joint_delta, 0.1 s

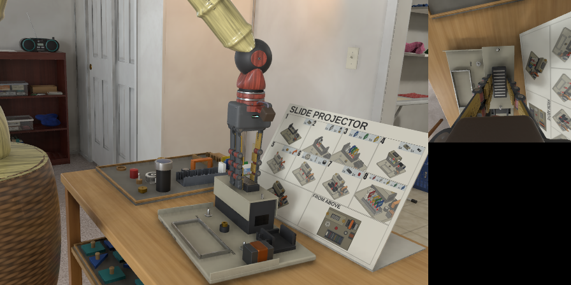R joints 29 19 35 84 -1 43 -103, 549 -287 119, -1 -1 -100, 97 -26 0, 33. Torso joints 273. Base. Camera -126 -936 435, 64 73 -24, 76 -65 5

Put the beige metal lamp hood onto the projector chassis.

R499498501502498497502467 B500500500
